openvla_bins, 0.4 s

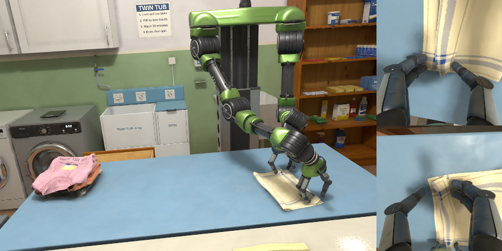R 472 261 1001, 16 95 27, -97 20 -12, 46, tips 0 -33 145, 12 31 146, -12 31 146. L 427 197 1213, 14 94 32, -97 19 -12, 46, tips 0 33 146, 12 -31 146, -12 -31 147. Base. Camera 1458, -6 -95 -31

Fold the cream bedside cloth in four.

137 127 129 129 129 126 94 128 128 128 128 128 128 128 128 128 137 127 129 128 128 126 93 128 128 128 128 128 128 128 128 128 128 128 128
